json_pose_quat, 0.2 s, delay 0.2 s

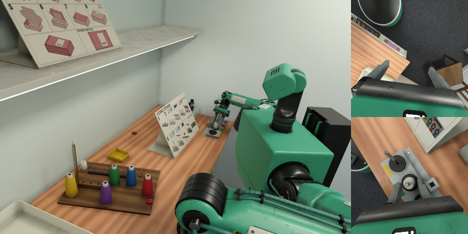R 47 -839 63, 31 26 -91, 65 -76 1, 43. L 432 487 386, 0 0 -100, 0 100 0, 110. Base. Camera 515 779 881, -9 -90 -43, -99 6 8
{"right": {"position": [0.047, -0.839, 0.063], "rotation": [0.069, -0.917, -0.340, -0.196], "gripper": 0.043}, "left": {"position": [0.432, 0.487, 0.386], "rotation": [0.001, 0.000, -1.000, 0.000], "gripper": 0.110}, "base": [0.000, 0.000, 0.000]}

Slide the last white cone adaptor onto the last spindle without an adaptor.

{"right": {"position": [0.050, -0.834, 0.152]}}
